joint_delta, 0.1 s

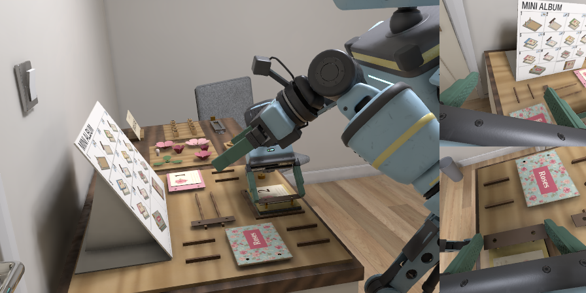R joints 81 24 -64 108 -102 67 -25, 432 53 58, -7 70 -71, 100 10 0, 101. L joints 70 57 -15 123 -119 79 22, 557 310 257, 77 -27 -58, -34 -94 -1, 110. Torso joints 395. Base. Camera 604 1015 482, -4 -96 -29, -100 6 -7

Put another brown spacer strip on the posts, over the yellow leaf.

R495511502508503500496492 B500500500
